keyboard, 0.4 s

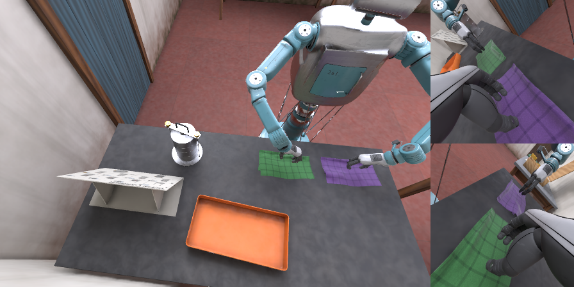R 388 904 457, 0 100 -1, 99 0 -15, 44, tips 15 17 124, 21 76 125, 4 76 126. L 727 904 414, 0 100 0, 99 0 -12, 44, tips 15 -17 125, 21 -77 126, 4 -76 125. Base. Camera 965, 1 86 51, 100 -2 0

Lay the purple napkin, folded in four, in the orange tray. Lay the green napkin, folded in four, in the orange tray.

R> f12 x1 L> a1 f13 x1
